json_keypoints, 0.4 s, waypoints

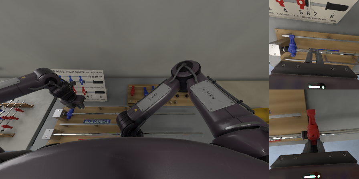R 188 12 79, 0 -1 -100, 1 -100 1, 19. L 373 356 139, 0 0 -100, 0 -100 0, 10. Base. Head 0 56. Camera 126 4 713, 56 0 -83, 0 -100 0
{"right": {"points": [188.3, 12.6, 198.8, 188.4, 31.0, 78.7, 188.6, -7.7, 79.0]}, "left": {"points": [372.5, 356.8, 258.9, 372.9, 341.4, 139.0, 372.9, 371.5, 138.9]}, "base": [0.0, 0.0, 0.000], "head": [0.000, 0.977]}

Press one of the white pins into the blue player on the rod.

{"right": {"points": [191.2, 76.6, 199.4, 188.2, 92.0, 79.5, 188.3, 61.3, 79.4]}, "left": {"points": [349.7, 442.7, 256.3, 350.1, 432.8, 136.3, 350.1, 452.8, 136.3]}, "head": [0.001, 0.975]}
